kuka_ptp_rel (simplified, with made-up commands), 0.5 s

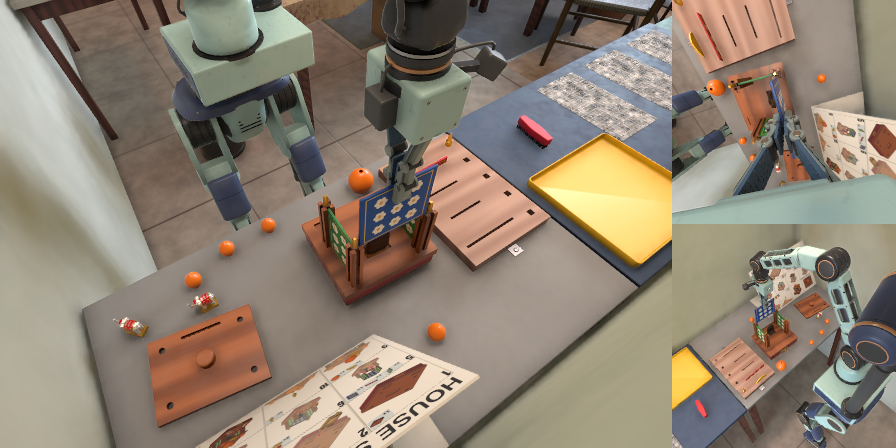R joints 11 31 20 90 -12 61 -74, 561 32 244, 0 0 -100, 100 -6 0, 3. Torso joints 383. Base. Camera 804 -210 629, -50 29 -81, 54 84 -4

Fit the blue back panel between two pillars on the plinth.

PTP_REL {A1 -0.23, A2 1.33, A3 -0.34, A4 1.19, A5 -0.55, A6 -2.46, A7 0.42}
GRIP(0.0)
